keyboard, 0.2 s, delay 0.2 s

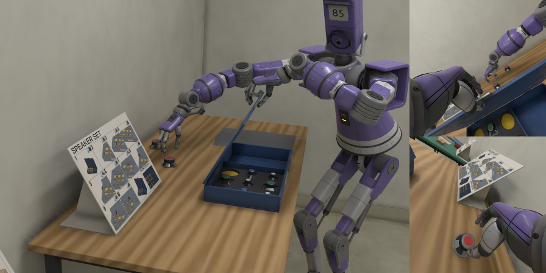R -115 693 1871, -6 100 -6, -67 -8 -74, 59, tips 15 9 124, 24 84 125, 7 84 125, -10 40 66. L 210 454 1753, -27 96 7, 93 28 -23, 18, tips 15 -31 124, 24 -63 125, 6 -64 126, -10 -40 66. Base. Camera 771, 1 32 95, 100 -4 0

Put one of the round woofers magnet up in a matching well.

R> d1 f18 x1 L> x1
